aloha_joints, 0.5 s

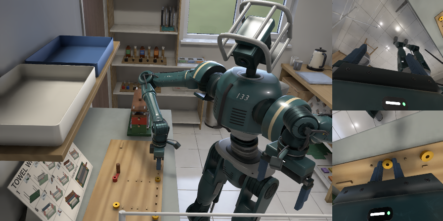R joints 70 58 -110 126 -122 68 -70, 299 -218 24, 0 0 -100, 55 84 0, 27. L joints 19 104 6 121 115 -103 33, 298 388 370, 0 0 -100, 0 -100 0, 110. Torso joints 486. Base. Camera 864 690 887, -48 -74 -47, -85 53 4
[0.331, 1.819, 0.096, 2.117, 2.008, -1.803, 0.569, 1.00, 1.226, 1.006, -1.918, 2.198, -2.128, 1.191, -1.230, 0.24, 0.486, 0.000, 0.000, 0.000]

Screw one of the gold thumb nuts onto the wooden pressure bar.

[0.334, 1.817, 0.094, 2.118, 2.007, -1.805, 0.569, 1.00, 1.254, 1.026, -1.902, 2.233, -2.096, 1.221, -1.235, 0.00, 0.486, 0.000, 0.000, 0.000]
